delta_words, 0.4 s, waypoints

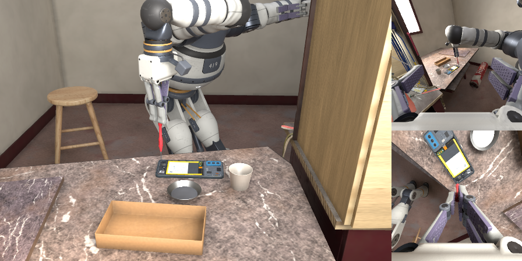R -82 326 800, 0 100 0, -59 0 -81, 5. L 312 133 1179, -75 7 -66, -65 16 75, 120. Camera 461, 0 42 91, 100 -1 0

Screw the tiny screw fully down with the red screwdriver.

R left 2 away 2 ccw 51 open 2 L right 0
